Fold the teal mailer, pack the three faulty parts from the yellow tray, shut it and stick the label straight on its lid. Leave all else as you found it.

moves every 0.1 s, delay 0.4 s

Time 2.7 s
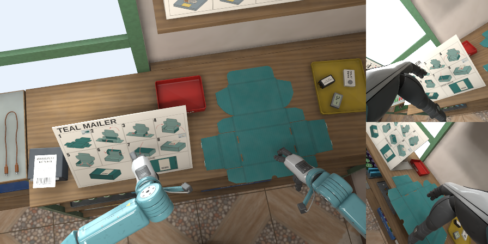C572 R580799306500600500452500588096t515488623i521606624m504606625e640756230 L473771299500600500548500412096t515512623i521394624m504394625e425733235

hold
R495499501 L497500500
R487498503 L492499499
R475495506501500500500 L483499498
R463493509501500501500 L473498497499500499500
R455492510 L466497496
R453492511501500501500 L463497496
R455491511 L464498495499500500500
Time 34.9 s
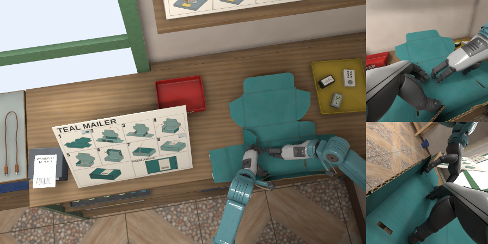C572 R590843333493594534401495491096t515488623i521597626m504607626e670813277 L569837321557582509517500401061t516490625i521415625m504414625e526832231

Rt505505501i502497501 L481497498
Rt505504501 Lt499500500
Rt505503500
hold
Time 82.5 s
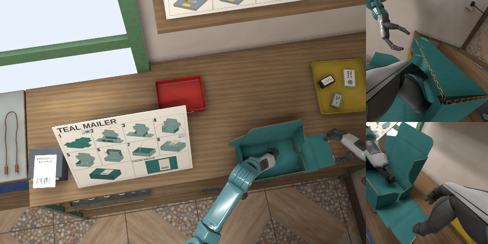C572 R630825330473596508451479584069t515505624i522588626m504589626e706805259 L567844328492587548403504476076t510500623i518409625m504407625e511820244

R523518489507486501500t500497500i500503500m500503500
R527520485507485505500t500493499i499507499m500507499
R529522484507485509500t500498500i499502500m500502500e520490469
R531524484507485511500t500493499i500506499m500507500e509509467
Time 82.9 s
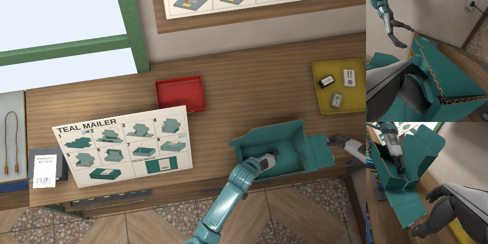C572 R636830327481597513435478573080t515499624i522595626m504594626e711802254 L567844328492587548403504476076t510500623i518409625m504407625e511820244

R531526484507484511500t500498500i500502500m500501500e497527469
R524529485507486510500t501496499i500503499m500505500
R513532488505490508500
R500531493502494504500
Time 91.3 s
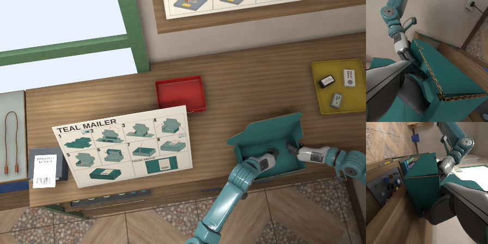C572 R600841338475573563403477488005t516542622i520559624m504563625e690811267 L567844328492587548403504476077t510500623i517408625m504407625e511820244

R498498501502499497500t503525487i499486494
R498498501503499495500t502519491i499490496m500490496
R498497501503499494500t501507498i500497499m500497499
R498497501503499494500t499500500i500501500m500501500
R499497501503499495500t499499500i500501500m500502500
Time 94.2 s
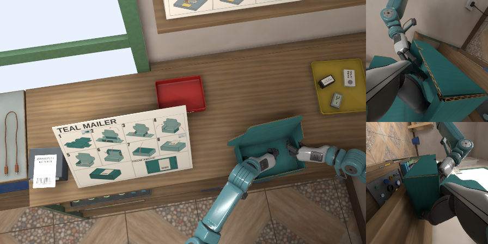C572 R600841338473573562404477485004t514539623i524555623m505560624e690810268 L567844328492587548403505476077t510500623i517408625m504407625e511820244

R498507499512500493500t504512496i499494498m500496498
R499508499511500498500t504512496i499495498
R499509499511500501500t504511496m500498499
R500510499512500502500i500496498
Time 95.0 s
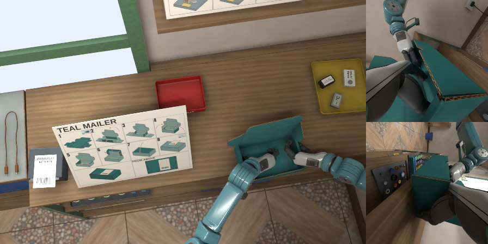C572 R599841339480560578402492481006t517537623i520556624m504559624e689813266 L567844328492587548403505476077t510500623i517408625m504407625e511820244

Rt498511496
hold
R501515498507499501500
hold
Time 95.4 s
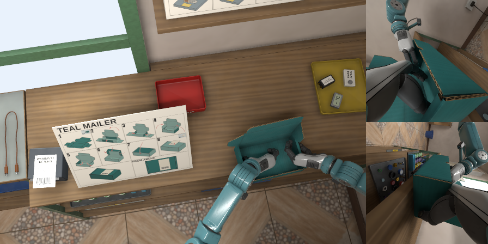C572 R599840339480555581402492481006t519536624i520556624m504559624e690815264 L567844328492587548403505476077t510500623i517408625m504407625e511820244

hold
Rt499514495i500495498m500498499 L499504497501499501500
Rt500525489i500489495m500495497 L498495496504498501500i502500500
R501515499t502530485i500484493m500493496 L498483493507496502500
Ri499484493 L498470492508495502500t502496501i502503500m500503500
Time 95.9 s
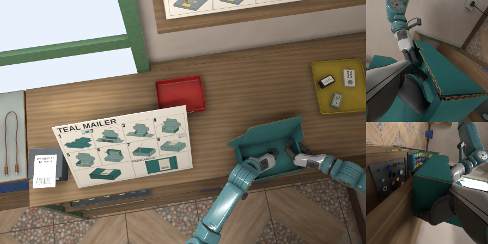C572 R599840339480555581402491482007t518536624i520556624m504559624e690815263 L567844328492587548403505476077t510500623i517408625m504407625e511820244

Rt503529486m501492497 L499466489504497500500t501492501i501504501m500502500
L499469488499499499500t501482500i501510501m500505500
L498472487496498497500t500497500i500503500
L495474488496496494500t500495500i500505500m500504500
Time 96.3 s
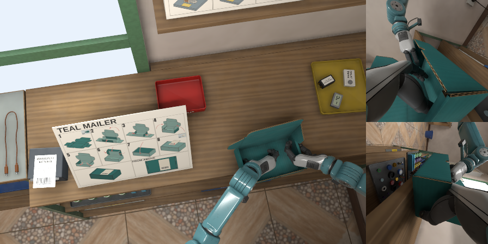C572 R599840338479553582402491481005t517538623i522556623m504559624e690815263 L566840326489584553404504473076t515499624i520408625m504407625e509821241

L488481490496491487500t499505500i500499500m500503500
L481487493496486481500t500502500i500501500
L476492494496482476500t500499500i500501500
L474494495497480474500t500492499i500505499m500502499e499520467
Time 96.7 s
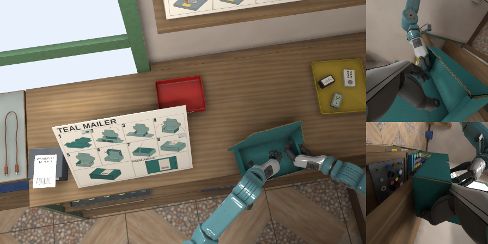C572 R599840338479553582402491480004t516539623i519557624m505559624e690815263 L566826321488583554405506469058t516487625i521416626m504412625e506819242

L474495495498479473500t500499500i500501500m500501500
L474495495498479473500t500491499i500506499m500505499
L473495495497479473500t500503500i500499500m500503500
L473496495497479473500t500502500i500501500
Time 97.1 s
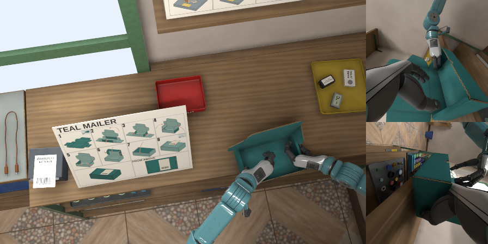C572 R599840338478553582402491480004t515539623i519557624m505559624e690815263 L559820316501588548417527452060t515490625i521416626m504414625e503822235

L474496495497479473500m500501500
L475496496497479473500t499500500i500501500m500502500
L475496499497479473500t500495500i500503500m500501500e533516483
L476497503497478473500t500498500i500502500m500501501e529512488
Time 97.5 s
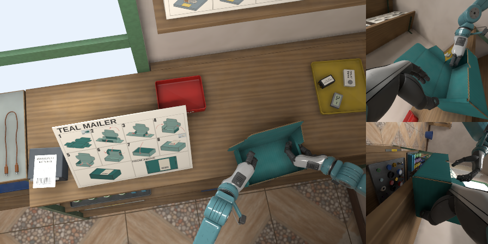C572 R599840338478553582402491480004t515539623i519557624m505559624e690815263 L548817314521585548452552429049t515483624i521421625m504418625e505830221

L477498510497478473500t500495500i500503500m500501500e516506495
L479498518497479474500t501489498i500508499m500505499e508502502
L481499526497479473500t500500499i500501500m500501500e509500512
L482499532498479473500t500495499i500504499m500503500e513499519
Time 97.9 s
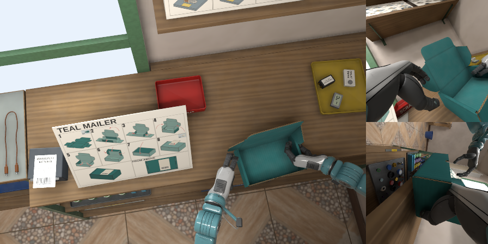C572 R599840338478553582402491480004t515539623i519557624m505559624e690815263 L538814312539575554499558419051t515486624i521421625m504420625e515837211

L484500534498479473500t499504501i500498501e516498524
L485501534497479473500t500501501i501500500e517497527
L487501534497478473500t500500501i500501500e518495529
L490501532497479474500t501493499i500505499m500502500e517493529
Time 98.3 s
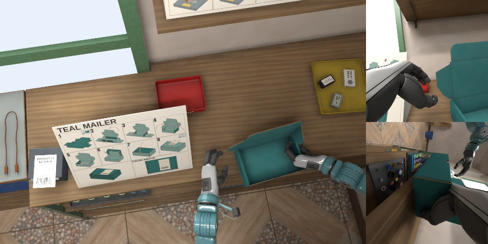C572 R599840338478553582402491480004t515539623i519557624m505559624e690815263 L529812318547561564545545423038t516478623i521426625m504423625e520838211

L503501524498485482500t500499500i500501500m500500501e515494521
L516501513499492490500t500502500i500499500m500502500e512497511
L520501497500496496500m500501500e502502496
L519501483e490505484
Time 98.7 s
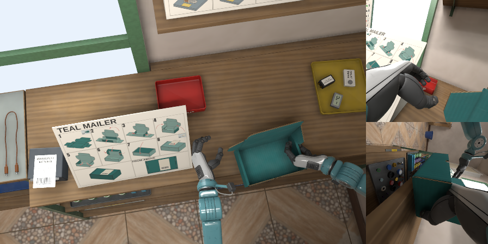C572 R599840338478553582402491480004t515539623i519557624m505559624e690815263 L523811331547546575576521439041t515481624i521425625m504424625e527837222

L518501475e484505479
L521502476499502500500e482503481
L527502484496506501500e476498493
L531501495493512504500e475492507
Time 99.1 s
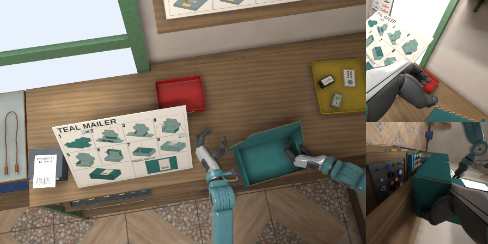C572 R599840338478553582402491480004t515539623i519557624m505559624e690815263 L527811338542537583589500454039t515480624i521427625m504426625e531836227

L529500507491520507500t500502500e470485520
L525500515490527509500t500501500i500501500m500501500
L520501517490527509500
L517500515492524507500t499501501m500502500
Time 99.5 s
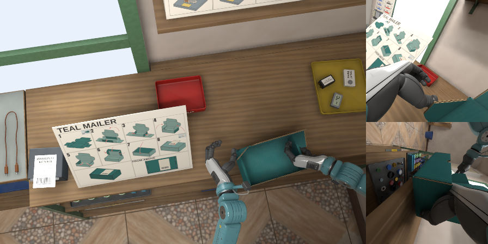C572 R599840338478553582402491480004t515539623i519557624m505559624e690815263 L533811328543538582589500454038t515479624i521426625m504426625e523837220

L514501512494519505500t499502501m500501500
L512502511496514505500t500496499i500507499m500504499
L512503510497511504500t502487496i500514497m500507498
L512503509498509503500t502485495i500516496m500509497
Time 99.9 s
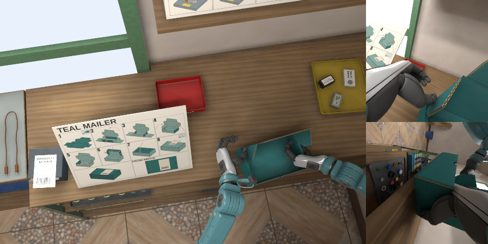C572 R599840338478552582402491480004t516538623i519557623m505558623e690815263 L545811330560552561571502429033t516474623i521427625m504426625e510829230

L509503508498507502500t502484495i499515496m500510498
L506502506499505502500t502490497i499510498m500508499
L504501505500503501500t501498500i500505499m500504500
L503501505t501504503i500503500m500501501
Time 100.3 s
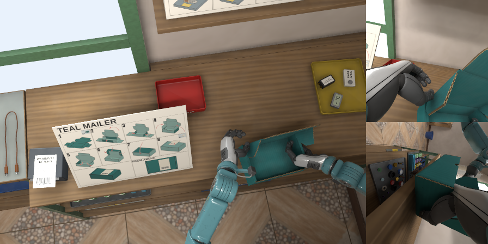C572 R600840338478553582402491480004t517538623i519556623m505557623e691815263 L550810334568561540550501414019t515464621i521431624m504429625e505821238

L503501505500501500500t500510505i501498502m500498502
L503501505500501500500t500513505i500496502m500497502
L503502504500501500500t500510504i500497501m500499501
L504502504500501500500t501497500i500505499m500503500
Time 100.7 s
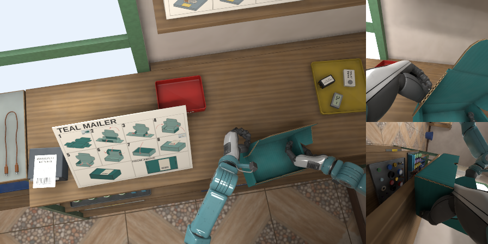C572 R599840338478552582403491479004t516538623i519556623m505557623e691815263 L553811336570564532541500409000t516451617i520442623m504440622e505819241

Lt503484494i499513496m500507498
Lt503481492i499514495m500508498
L498501501t502485493i499511496m500506498
L496501500500500501500t502491496i500508497
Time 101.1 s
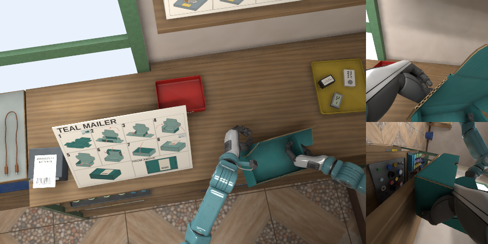C572 R599840338478552582403491479004t516538623i519556623m505557623e691815263 L554811337570564530540500408005t515459622i521440624m504438624e505818242

L494501500t502497498i501505498m501500500
L494501500499500501500t501508502i501498501m500496502
L493501500499499501500t500518503i501491502m500491502
L493501499t500516504i500492502m500494502
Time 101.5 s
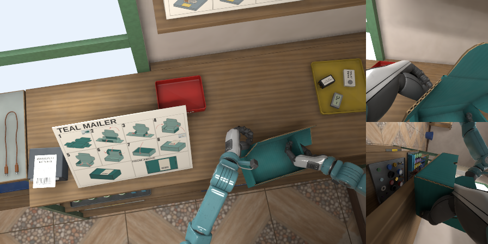C572 R599840338478552583403491479004t516538623i519556623m505557623e690815263 L555811338571564530539500408000t515452620i520445623m504445623e506818243

L493501499500500501500t500519503i500490501m500492501
R503514502502500499500 L493501499499500502500i500497500m500497500
R503511503496499498500 L488500495497500506500t500515501i500494500m500493500
R503508504490499496500 L482499490496500509500t500509500i500498500m500497500
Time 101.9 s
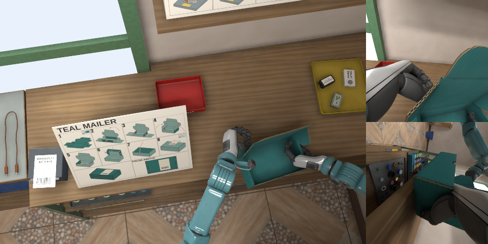C572 R599840338478552583402492480004t516538623i519556623m505557623e690815263 L552811337570566529539500408002t515459622i521442624m504442624e504818242

R503503504487499495500 L477498487495500511500t500511500i500495500m500493500
R503499503487498495500 L476498486495500512500t501506500i500498500m500497500
R502500502491499497500 L480499489495500511500t500506500i500496500m500495500
L486500492496500508500t500501500
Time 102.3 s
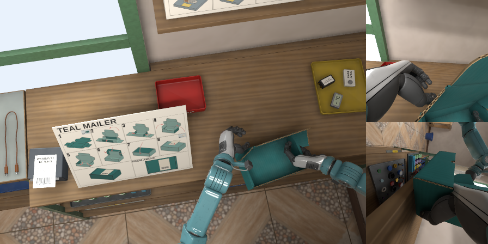C572 R598841338478555580403492479004t515539623i519557624m505558624e690814265 L548811336567569528539500408026t515475624i522434625m504435625e502817241

L493500495t500497500
R501501500500500500500 Lt500495500
Lt500495500
hold
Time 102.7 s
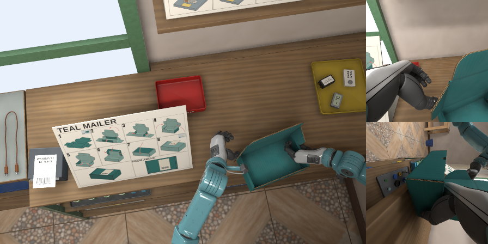C572 R599841339479569569403494477004t515539623i519557624m505559624e689808270 L538811330554581523539500408040t515484624i522429625m504429625e495812240

L500501501500500501500
hold
hold
R501501499
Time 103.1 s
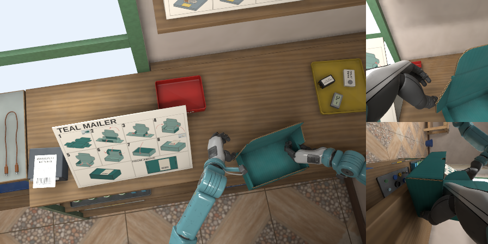C572 R599841338479569569403494477004t515539623i519557624m505559624e689807270 L536811329552583522539500408040t515482624i522428625m504427625e494811240

hold
hold
hold
R500504500500499500500 L497501498503494497500
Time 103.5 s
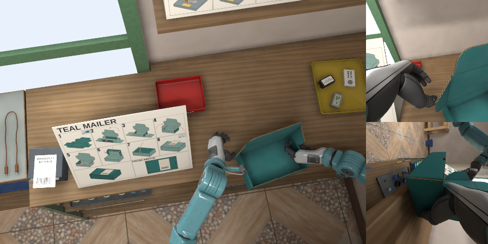C572 R599841338479569569403494477004t515539623i519557624m505559624e689807270 L536811329551583522539500408038t515480624i522428625m504427625e494811240

R500506500502498501500 L495501496506487494500i500499500
R500508500505498502500 L493501493511480491500
R500509499508499502500 L492501491514474489500t500501500
R501510499511500503500 L491502490515471488500e518531472
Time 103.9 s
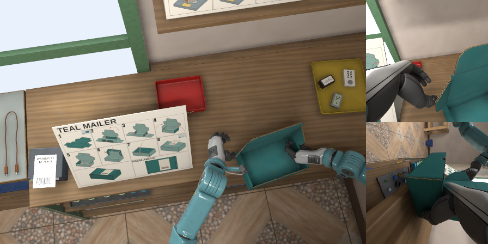C572 R599841338479569569403494477004t515539623i519557624m505559624e690807270 L536811329551583522539500408037t515479624i522428625m504427625e494811240

R501510499511500503500 L492503490515471487500
R501511499510500502500 L494504490515471487500
R501514500508500502500 L495504490515471488500m500499500
R501515501506499501500 L499505491514473489500e545524485
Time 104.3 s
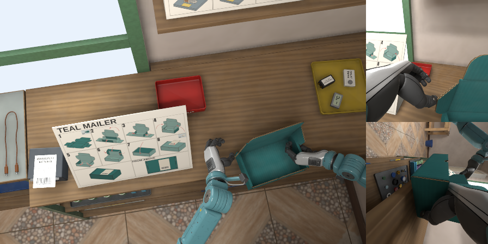C572 R599841338475561575404493475004t514539623i519557624m505559624e691809268 L533810327550569552567507426038t515480624i522427626m504427625e496820231

L506505492512477491500e541517490
L518503493507486495500e525508498
L528501494502496498500e512502504
L528501500497507500500e500498507
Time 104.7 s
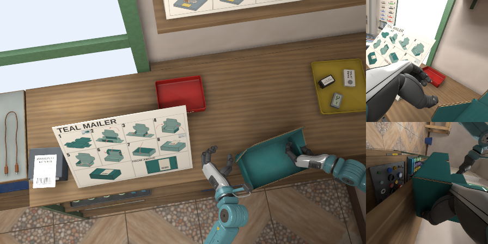C572 R599840338473553580404491474004t515539623i519557624m505559624e692811265 L529811323532547582592504462039t515480624i522427626m504426625e510833221

L523500505495514501500
L513500505496511501500
L505501503498504501500t500502500
hold
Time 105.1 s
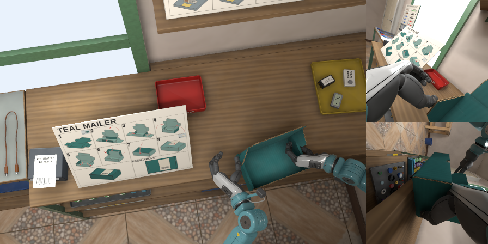C572 R599840338473554580404492474004t515539623i519557624m505559624e692811266 L535811319521537590597500477039t515480624i522427626m504426625e521837219

Lt499504500
R501515501 L502501502499501500500
L508501500497507501500t499505501
L514501500495515503500
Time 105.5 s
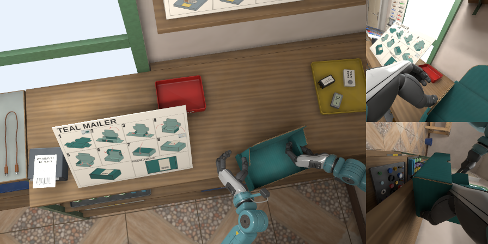C572 R599840338473554580404491473004t515539623i519557624m505559624e693811266 L542811320532542585594500465037t516478624i522427626m504426625e519836221

L517500507492523505500
L516500516490527507500t500502500i499501500m500502500e468479522
L513499518491525506500t500497500i499503500m500501500
L510499516493520505500t501490498i499507499m500503499
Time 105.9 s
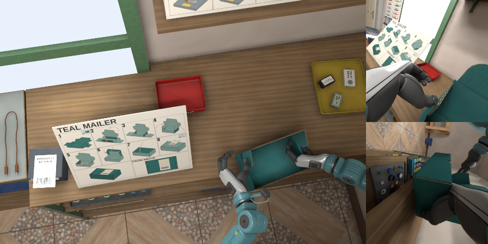C572 R599840338473554580404491473004t515539623i519557624m505559624e693811266 L544811319537544581591500458037t515478624i522427626m504426625e518835221

L508500514495515504500t502480495i500513497m500506498
L506500514496512504500t503478494i500515496m500508498
L505501513497510503500t503477492i500516495m500509498
L506502511498509502500t503481492i499515495m500507498
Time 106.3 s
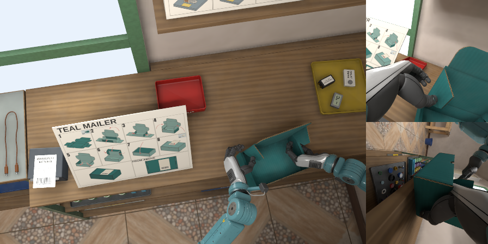C572 R600840338473554580404492473004t516539623i519557624m505558624e693810266 L551811324558557558571501429034t514477624i521428626m504427625e508828228

L505502509499506502500t503485493
L504502507499503501500t503485494i499515495m500506499
L503502505499502500500i500515495m500506499
L503503504t503485493i500516494m500506499
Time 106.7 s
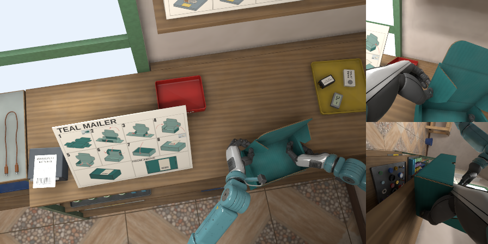C572 R600840338473554580404492473004t516538623i519557624m505558624e693810266 L554811328564563545557500418005t515457619i521440623m504436623e504822235

L504504505500501500500t503483493i499518494m500506499
L505504505500501500500t503482492i499518493m500506499
L505505504499502500500
L505505503t503481491i500520492m501508498
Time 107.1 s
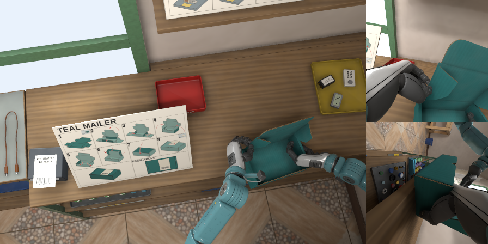C572 R600841338474554580404492474004t516538623i519556624m505557623e693810266 L554810330565564541553500415000t516454619i521442623m504440622e503820237

L505505503
hold
L503506501t502484492i491515493m500506497
L501506500t501489495i492512494m500504498
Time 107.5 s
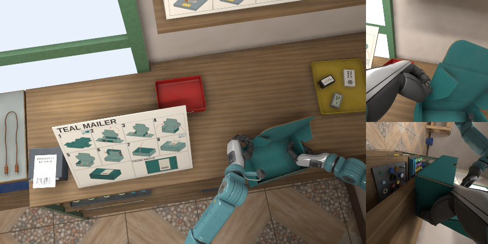C572 R600841338474555580404492474004t517537624i519556623m505556623e693810266 L554810331565564540551501414000t516454620i523442624m504441623e503820238

L499505500t501496499i498503499m500502500
L498504499499500501500t502501500i505501499m500499500
R497513498506499502500 L497504499t502502500i504500499m500498500
L495504499498500501500t501500500i502502499m500499500
